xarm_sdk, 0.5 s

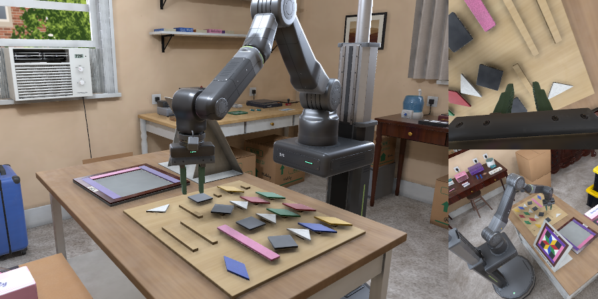R 671 90 81, -1 -1 -100, 91 -42 0, 33. Base. Camera 1174 888 428, -59 -77 -25, -80 60 0
arm.set_servo_cartesian([671.4, 90.2, 81.3, -179.8, 0.5, 65.0])
arm.set_gripper_position(257)
base.move(0.0, 0.0, 0.0)

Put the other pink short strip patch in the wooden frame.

arm.set_servo_cartesian([668.4, 217.0, 69.5, -179.6, 0.4, 81.3])
base.move(0.1, 0.1, 0.0)
